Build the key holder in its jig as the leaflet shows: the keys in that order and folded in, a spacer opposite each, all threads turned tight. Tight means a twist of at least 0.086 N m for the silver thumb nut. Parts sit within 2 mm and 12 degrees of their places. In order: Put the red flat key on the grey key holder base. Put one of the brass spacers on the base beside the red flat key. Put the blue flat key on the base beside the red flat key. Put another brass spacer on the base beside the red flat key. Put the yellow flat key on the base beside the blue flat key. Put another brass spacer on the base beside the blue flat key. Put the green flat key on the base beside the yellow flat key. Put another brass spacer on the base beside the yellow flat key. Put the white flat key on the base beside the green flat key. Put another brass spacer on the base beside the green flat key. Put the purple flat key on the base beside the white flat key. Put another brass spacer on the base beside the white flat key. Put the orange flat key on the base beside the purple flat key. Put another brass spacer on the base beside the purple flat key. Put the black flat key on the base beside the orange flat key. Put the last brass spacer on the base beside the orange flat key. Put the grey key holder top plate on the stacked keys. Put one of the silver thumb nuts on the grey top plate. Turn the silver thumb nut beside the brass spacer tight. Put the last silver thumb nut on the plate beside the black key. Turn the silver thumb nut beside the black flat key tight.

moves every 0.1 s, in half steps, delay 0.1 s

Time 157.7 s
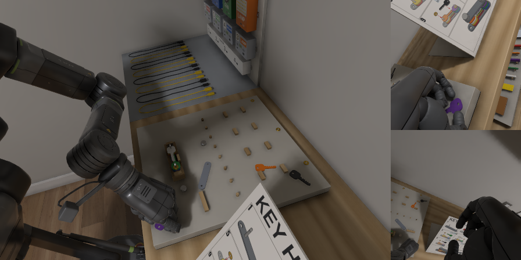C545 R457492312500600500600500500011t518529606i517565608m506544574r490540566l479539560e443473240 L467628305500600500410500543013t517473606i517433608m507457574r490459566l478461560e424594391

L498498499
Li500499500
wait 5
Lt500495500i500504500
hold
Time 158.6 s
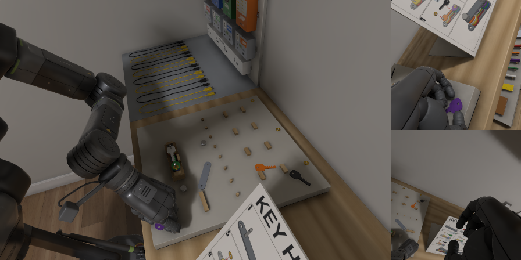C545 R457492312500600500600500500011t518529606i517565608m506544574r490540566l479539560e443473240 L467628306500600500410500543013t517473606i517433607m507457574r490459566l478461560e424594391

Li500505500
Li500505500
Lt500502500i500501500
Lt500500498i500503498m500500499r500500499l500499499
